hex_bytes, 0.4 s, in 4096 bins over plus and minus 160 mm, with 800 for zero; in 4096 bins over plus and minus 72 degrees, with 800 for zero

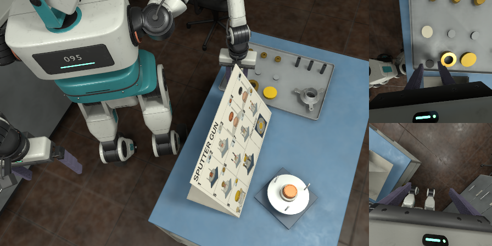R -441 770 253, 0 100 0, -100 0 -9, 128. L 80 1084 695, -2 100 -9, 98 0 -21, 47. Base. Camera 1127, -10 89 44, 99 12 0

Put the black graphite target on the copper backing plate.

8008008008008008000007DF7FD83A800800800A14800800800
